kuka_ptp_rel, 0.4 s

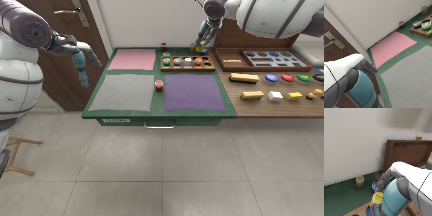R joints 133 41 -96 90 -125 76 -74, 951 -203 923, 25 23 -94, 70 -71 1, 29, tips 22 29 153, 30 77 154, 6 80 155. L joints 71 47 -12 123 46 -103 32, 698 321 895, 0 0 -100, -100 0 0, 119, tips 21 13 152, 30 -130 154, 6 -130 154. Torso joints 276. Base. Camera 254 1 1218, 62 1 -79, 2 -100 0

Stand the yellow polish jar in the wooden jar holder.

R: PTP_REL {A1 0.32, A2 8.26, A3 -1.19, A4 8.11, A5 0.27, A6 -3.88, A7 -3.47}
R: GRIP(14.1)
L: PTP_REL {A1 0.02, A2 -0.02, A3 -0.04, A4 -0.12, A5 -0.02, A6 0.05, A7 -0.05}
